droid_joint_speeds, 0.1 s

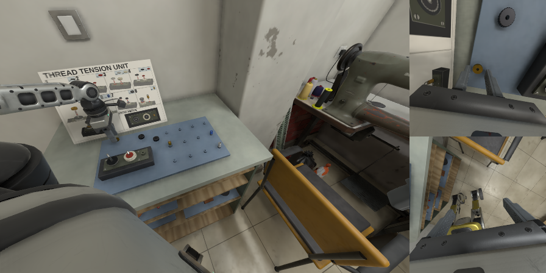R joints 131 57 -96 129 -55 98 -106, 282 -192 295, 0 0 -100, 0 -100 0, 110. L joints 73 100 -93 88 94 -70 -50, 280 595 41, 0 0 -100, -62 -78 0, 34. Torso joints 434. Base. Head 30 45. Camera 111 41 460, 61 35 -71, 50 -87 0

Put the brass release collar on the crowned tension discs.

[0.00, 0.00, 0.00, 0.00, 0.00, 0.00, 0.00, 0.00, -0.05, -0.03, -0.08, -0.02, 0.02, 0.13, 0.00, 0.69, 0.000, 0.000, 0.000, 0.00, 0.00, 0.00]
